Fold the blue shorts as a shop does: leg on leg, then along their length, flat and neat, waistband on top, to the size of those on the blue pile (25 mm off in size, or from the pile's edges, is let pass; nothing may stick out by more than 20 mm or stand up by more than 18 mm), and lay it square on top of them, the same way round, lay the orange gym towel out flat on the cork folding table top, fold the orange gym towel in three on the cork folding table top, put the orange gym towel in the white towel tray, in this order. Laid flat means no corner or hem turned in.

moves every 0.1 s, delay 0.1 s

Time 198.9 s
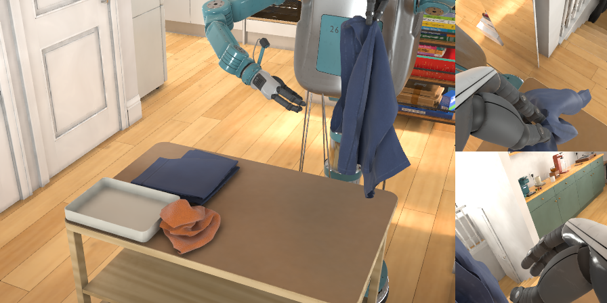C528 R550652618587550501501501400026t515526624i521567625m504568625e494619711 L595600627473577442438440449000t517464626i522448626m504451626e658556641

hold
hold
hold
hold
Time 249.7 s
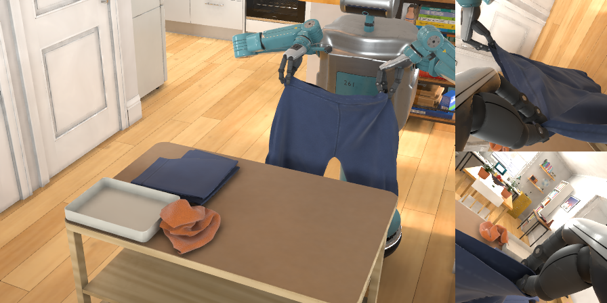C528 R553682732473591468442458430000t514539625i525548625m504549626e518671797 L632680698484593466587497450000t516463626i523449626m505450627e714677709

hold
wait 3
R500504499501500500500e499497502 L500504498
R499511497502501499500e498497503 L499511497501499499500
R498518495502501498500e498499504 L499518495502499499500
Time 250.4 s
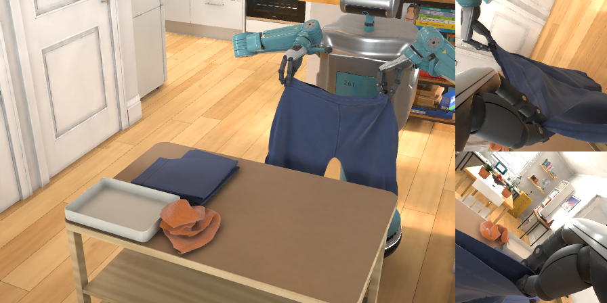C528 R553684732474591469441459430000t514539625i525548625m504549626e518670797 L632682697485593467587496450000t516463626i523449626m505450627e714678709

R497523494502501498500e498501504 L498524493502499499500
R497529492503501497500e499501503 L498530491502499499500
R497534491504502496500e498508501 L497535490503498499500
R496537490504502496500e500515498 L497537489503498500500
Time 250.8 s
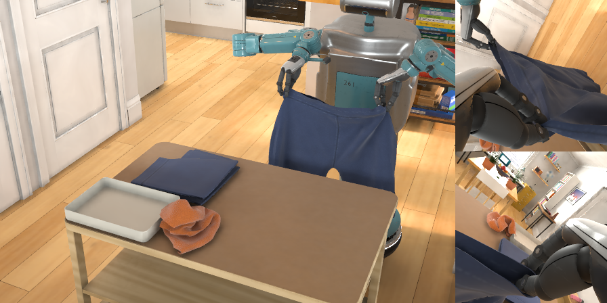C528 R552694729476593473439464430000t514539625i525548625m504549626e517671798 L631693694487594469587497452000t516463626i523449626m505450627e715682709

R497538490504501496500e500519498 L497538488503498500500
R497537490504501496500e502518497 L498538488503498499500
R497537490504502496500e502517497 L497537489503498499500
R496537490504502496500e502516497 L497538489503499499500
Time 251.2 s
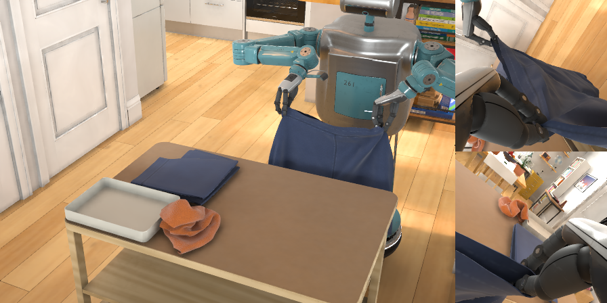C528 R551710725481596479435472429000t514539625i525548625m504549626e518678797 L630709690488596474589498454000t516463626i523449626m505450627e717690710

R496537490504502496500 L497538489503499499500
R496537490504502496500 L497538489503498499500
R497536490504501497500 L497536489503498499500
R497532492503501497500 L497532491503498499500
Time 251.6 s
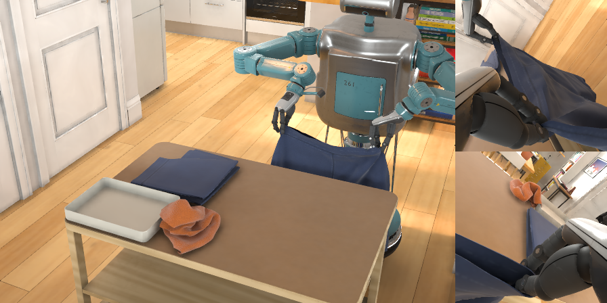C528 R549726721486598486432480430000t514539625i525548625m504549626e519685796 L629726685490597478590499456000t516463626i523449626m505450627e715697711

R497526493503501497500 L498526492
R498519495502501498500 L499520494501499500500
R499514497501501499500e502503498 L499514496501499500500
R500507498 L499507498
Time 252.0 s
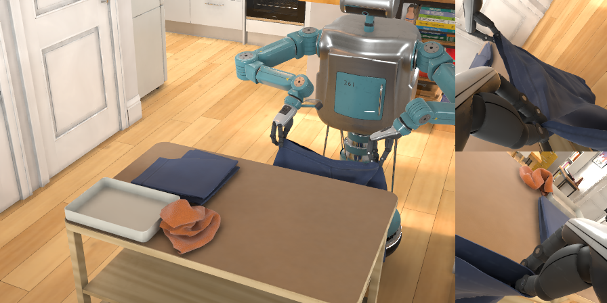C528 R548738718490599490430486430000t514539625i525548625m504549626e521691794 L628737682491598481591500458000t516463626i523449626m505450627e713702712

hold
hold
hold
hold
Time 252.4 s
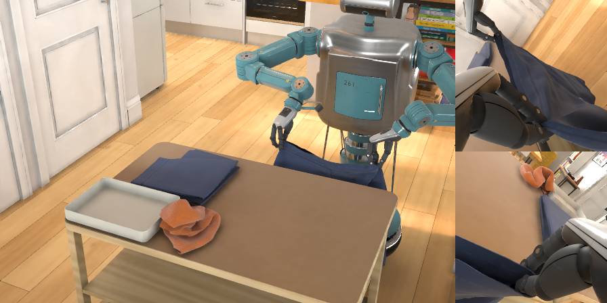C528 R548738718490599490430486430000t514539625i525548625m504549626e521691794 L628737682491598481591500458000t516463626i523449626m505450627e713702712

hold
R499499500 L501499499
hold
hold
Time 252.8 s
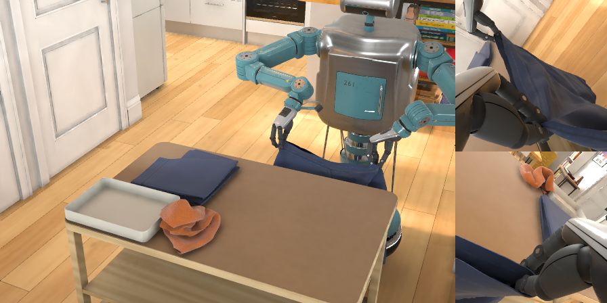C528 R548738718490599490430486430000t514539625i525548625m504549626e521690794 L628737681491598481591500458000t516463626i523449626m505450627e713702712

hold
hold
R500500500
hold
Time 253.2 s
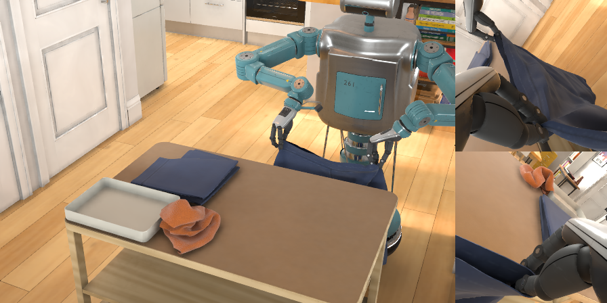C528 R548738718490599490430486430000t514539625i525548625m504549626e521690794 L628737681491598481591500458000t516463626i523449626m505450627e713702712

hold
hold
hold
hold
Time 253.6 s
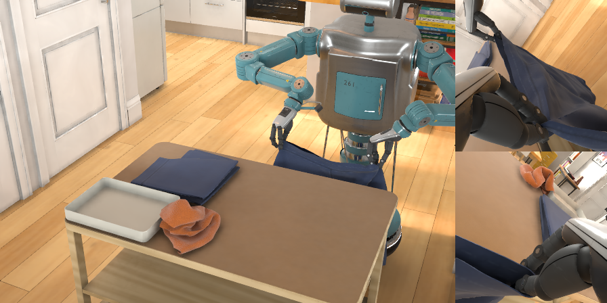C528 R548738718490599490430486430000t514539625i525548625m504549626e521690794 L628737681491598481591500458000t516463626i523449626m505450627e713702712

hold
hold
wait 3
B502500500
B509500500
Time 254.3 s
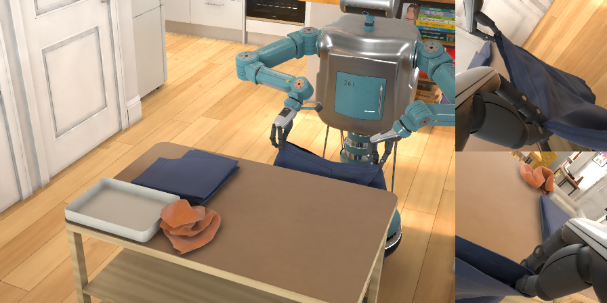C528 R548738718490599490430486430000t514539625i525548625m504549626e521690794 L628737681491598481591500458000t516463626i523449626m505450627e713702712

B520501500
L499501498 B531502500
B542502500
B551502500
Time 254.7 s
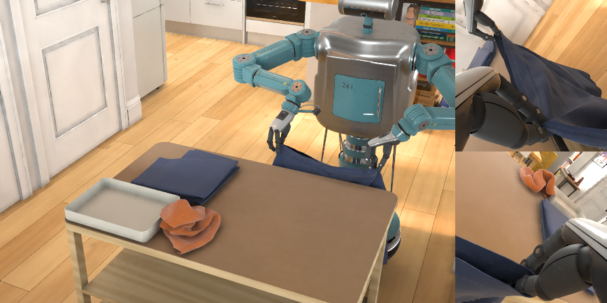C528 R543738706489599490430486430000t514539625i525548625m504549626e516691782 L623737669491598481591500458000t516463626i523449626m505450627e708702700

B557502500
B561503500
B564503500
B564503500
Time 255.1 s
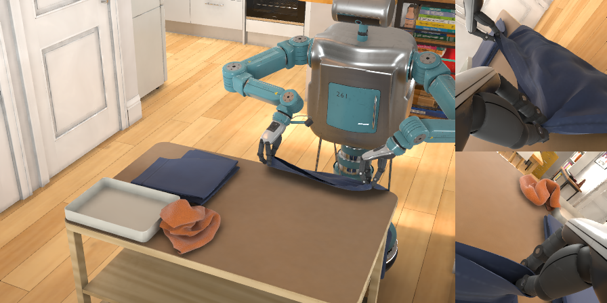C528 R533738681490599490430486430000t514539625i525548625m504549626e506690757 L613737645491598481591500458000t516463626i523449626m505450627e697702676

B562502500
B557502500
B551502500
B543502499
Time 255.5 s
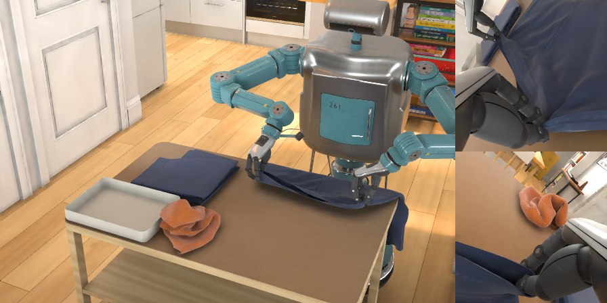C528 R523738657490599490430486430000t514539625i525548625m504549626e496690734 L602737621491598481591500458000t516463626i523449626m505450627e687702652

B534502499
B523501500
B511500501
hold
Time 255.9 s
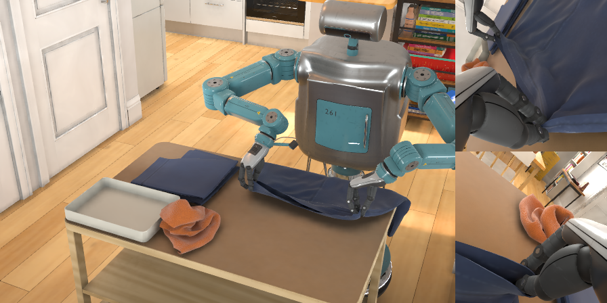C528 R519738647490599491430486430000t514539625i525548625m504549626e492690724 L598737610491598481591500458000t516463626i523449626m505450627e683702642

hold
hold
hold
hold
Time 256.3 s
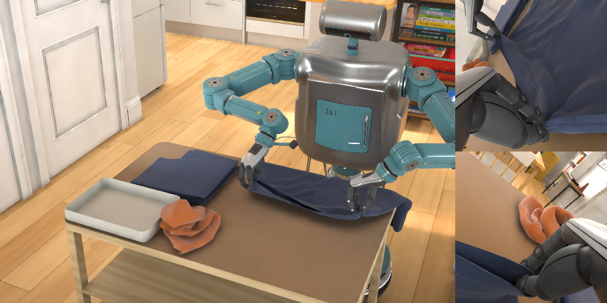C528 R519738647490599490430486430000t514539625i525548625m504549626e491690724 L598737611491598481591500458000t516463626i523449626m505450627e683702642

hold
R500500500 L500499500
hold
hold
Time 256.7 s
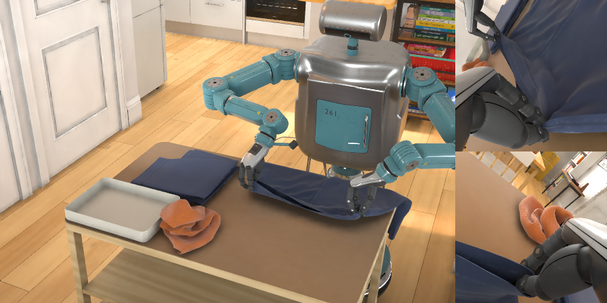C528 R519738647490599490430486430000t514539625i525548625m504549626e491690724 L598737611491598481591500458000t516463626i523449626m505450627e683702642

hold
hold
hold
hold
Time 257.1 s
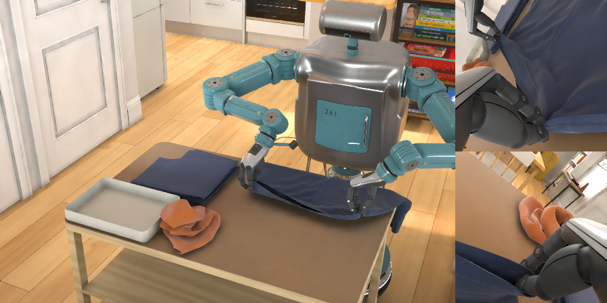C528 R519738647490599490430486430000t514539625i525548625m504549626e491691724 L598737611491598481591500458000t516463626i523449626m505450627e683702642

hold
hold
hold
hold
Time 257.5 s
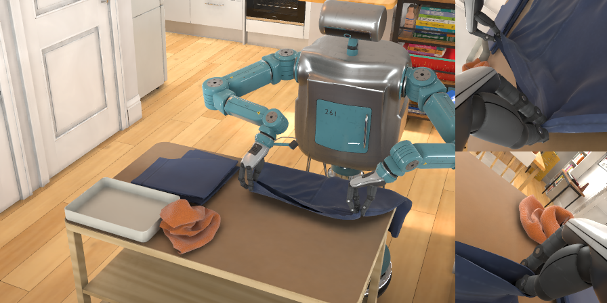C528 R519738647490599490430486430000t514539625i525548625m504549626e491691723 L598737611491598481591500458000t516463626i523449626m505450627e683702642

hold
hold
hold
hold
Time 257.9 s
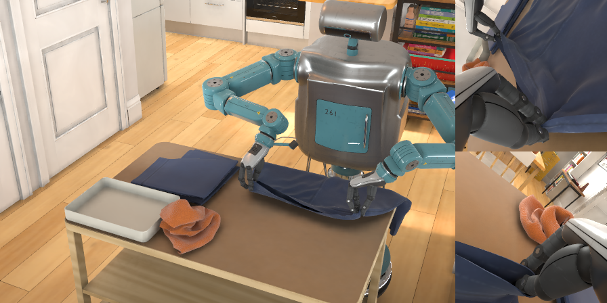C528 R519738647490599490430486430000t514539625i525548625m504549626e491691723 L598737611491598481591500458000t516463626i523449626m505450627e683702642

hold
hold
hold
hold
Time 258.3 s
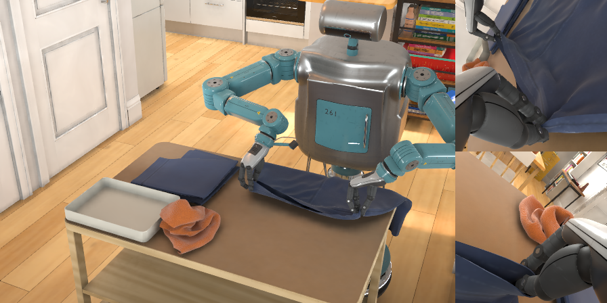C528 R519738647490599490430486430000t514539625i525548625m504549626e491690723 L598737611491598481591500458000t516463626i523449626m505450627e683702642

hold
hold
hold
hold
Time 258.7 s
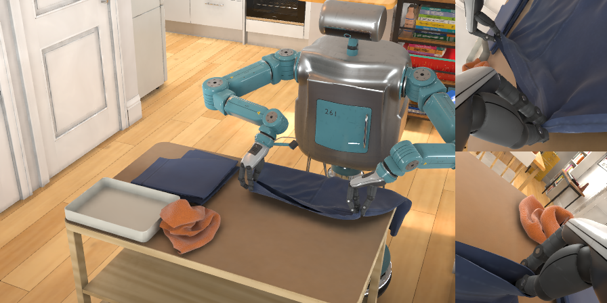C528 R519738647490599490430486430000t514539625i525548625m504549626e491690723 L598737611491598481591500458000t516463626i523449626m505450627e683702642

hold
hold
hold
hold
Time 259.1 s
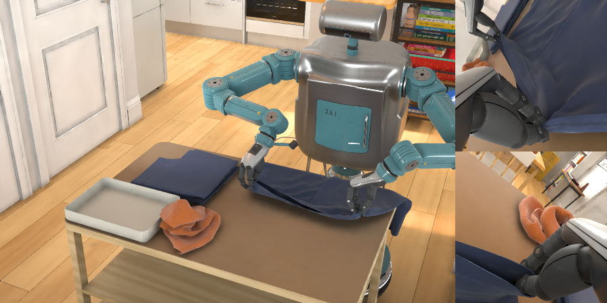C528 R519738647490599490430486430000t514539625i525548625m504549626e491690724 L598737611491598481591500458000t516463626i523449626m505450627e683702642

hold
hold
hold
hold
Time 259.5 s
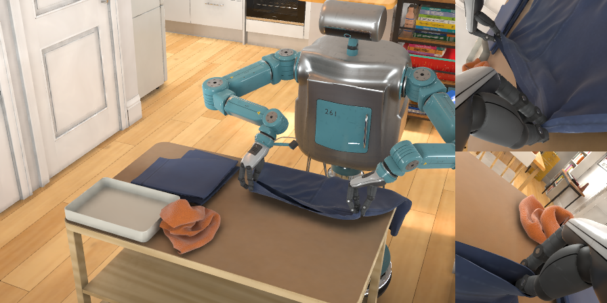C528 R519738647490599490430486430000t514539625i525548625m504549626e491690723 L598737611491598481591500458000t516463626i523449626m505450627e683702642

hold
hold
hold
hold
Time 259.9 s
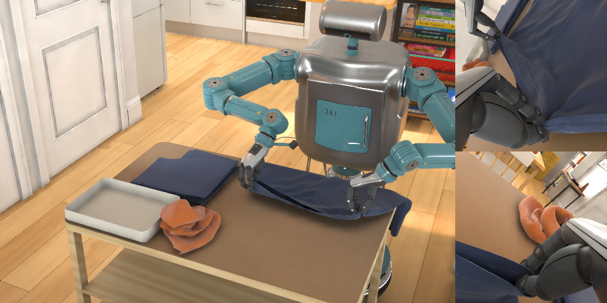C528 R519738647490599490430486430000t514539625i525548625m504549626e491690723 L598737611491598481591500458000t516463626i523449626m505450627e683702642

hold
hold
hold
hold
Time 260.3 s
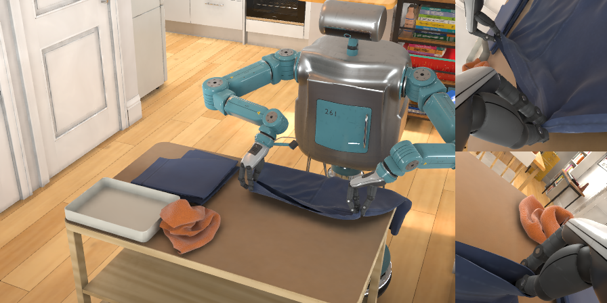C528 R519738647490599490430486430000t514539625i525548625m504549626e491690723 L598737611491598481591500458000t516463626i523449626m505450627e683702642

hold
hold
hold
hold
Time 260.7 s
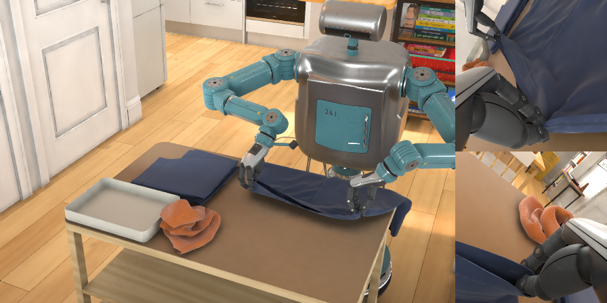C528 R519738647490599490430486430000t514539625i525548625m504549626e491690723 L598737611491598481591500458000t516463626i523449626m505450627e683702642

hold
hold
hold
hold
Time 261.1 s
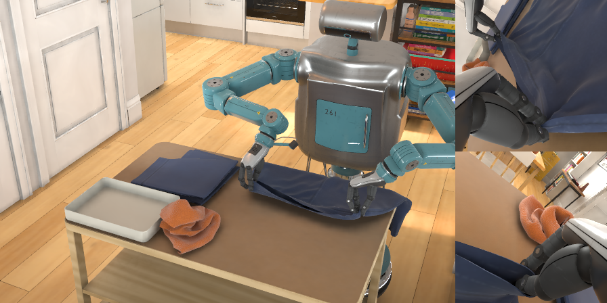C528 R519738647490599490430486430000t514539625i525548625m504549626e491690723 L598737611491598481591500458000t516463626i523449626m505450627e683702642

hold
hold
hold
hold
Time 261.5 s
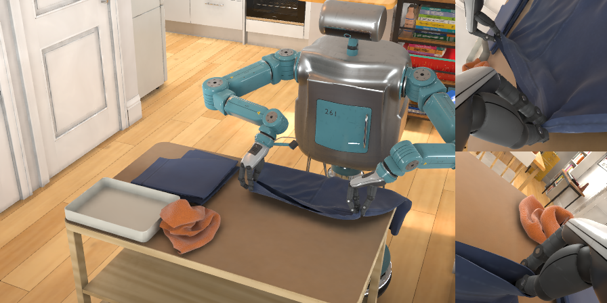C528 R519738647490599490430486430000t514539625i525548625m504549626e491690723 L598737611491598481591500458000t516463626i523449626m505450627e683702642

hold
hold
B506500500
B519499500
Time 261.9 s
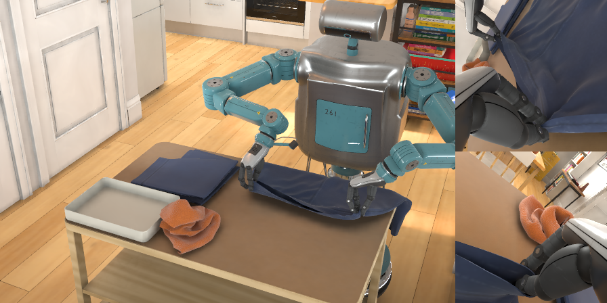C528 R519738647489599490430486430000t514539625i525548625m504549626e491690723 L598737610491598481591500458000t516463626i523449626m505450627e683702641

B534498499
B545497499
B547497499
B539498500
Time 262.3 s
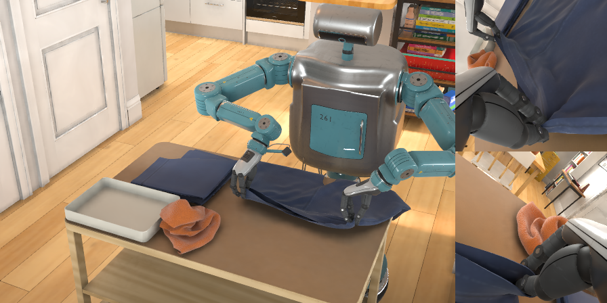C528 R511738633490599490430486430000t514539625i525548625m504549626e485691712 L590737597491598481591500458000t516463626i523449626m505450627e677702630

B525499500
hold
hold
hold
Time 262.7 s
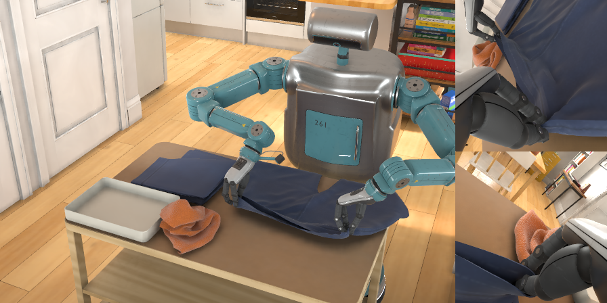C528 R506738625490599491430486430000t514539625i525548625m504549626e479690701 L586737588491598481591500458000t516463626i523449626m505450627e671702619

hold
hold
hold
hold
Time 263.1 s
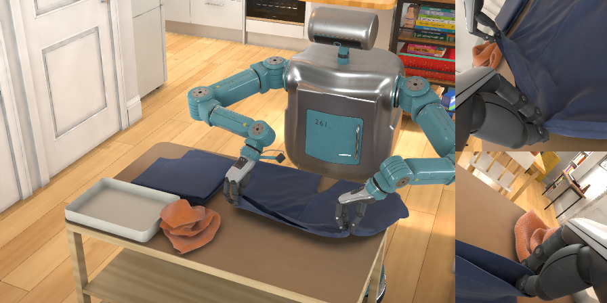C528 R507738626490599490430486430000t514539625i525548625m504549626e480691702 L586737589491598481591500458000t516463626i523449626m505450627e671702620

hold
L500499500
hold
hold
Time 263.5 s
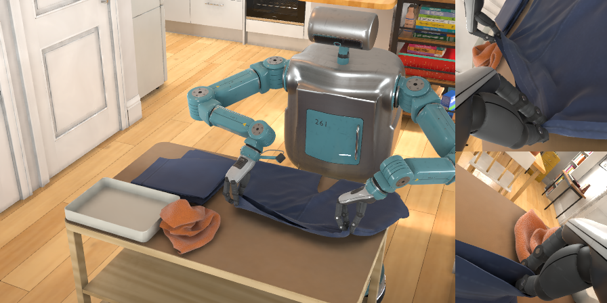C528 R507738626490599490430486430000t514539625i525548625m504549626e480691702 L586737589491598481591500458000t516463626i523449626m505450627e671702620

hold
hold
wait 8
R499500497 L499500497
R497500493 L497500493
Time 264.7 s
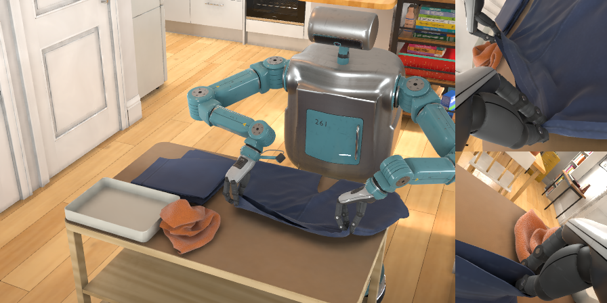C528 R507738626490599490430486430000t514539625i525548625m504549626e480690702 L586737589491598481591500458000t516463626i523449626m505450627e671702620

R496500488 L495501489
R495500485 L494501486
R493501481 L493501482
R492502478 L492502479
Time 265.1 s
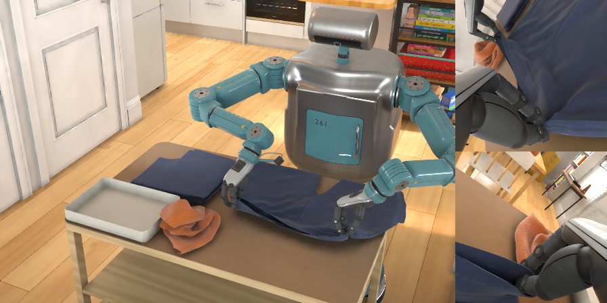C528 R505738620490599491430486430000t514539625i525548625m504549626e481691700 L584737584491598481591500458000t516463626i523449626m505450627e667702619

R492503477 L492503477
R492504477 L492504477
R492505476e508499489 L492505477
R492505477e509498488 L493506477
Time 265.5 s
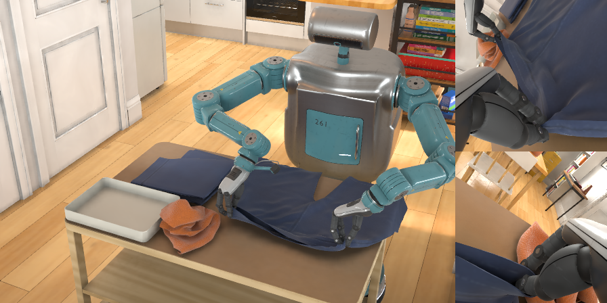C528 R501740610490599491429486431000t514539625i525548625m504549626e484691695 L581738574491598482591500457000t516463626i523449626m505450627e658700617

R492506477500499499500 L493507477
R493508478 L494508478
R494509482501500499500 L495510481
R496509486501500499500 L497510485
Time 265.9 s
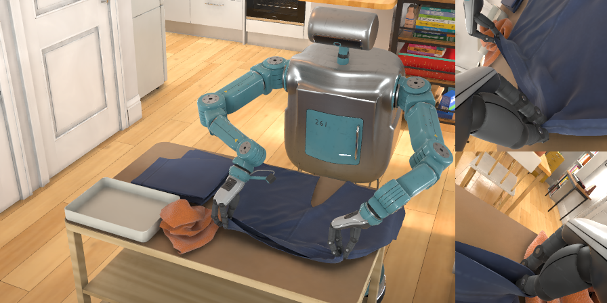C528 R498743601491599492430488430000t514539625i525548625m504549626e489691690 L578742565491598482590500457000t516463626i523449626m505450627e647697616

R497507490 L498508489
R498506493500500499500 L499506492
hold
R500501499
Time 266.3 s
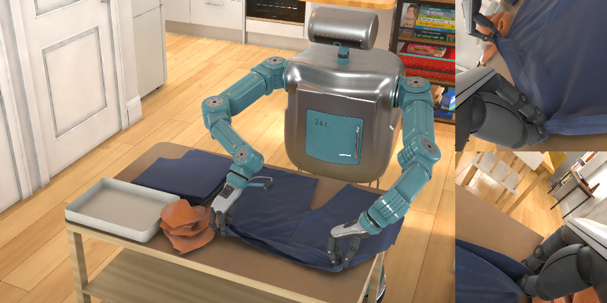C528 R497746597493599493430490430000t514539625i525548625m504549626e492693687 L577745561491598482591500458000t516463626i523449626m505450627e638694617

hold
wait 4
R500501500
hold
hold
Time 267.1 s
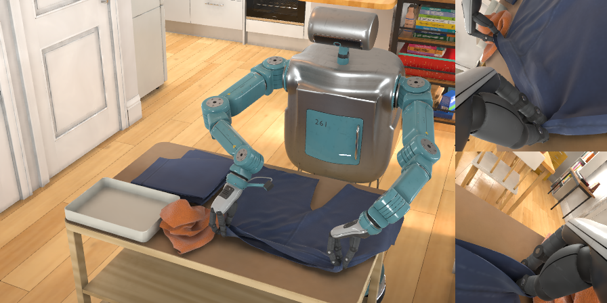C528 R497746597493599493430490430000t514539625i525548625m504549626e492693687 L577745561491598481591500458000t516463626i523449626m505450627e637694617

hold
Rt503517494i496492496m500495497
Rt502506497i497500499m500504498
Rt501493499i498514501m500514500
Rt502489499i499514500m500515499
Rt502488500i499519500m500513501
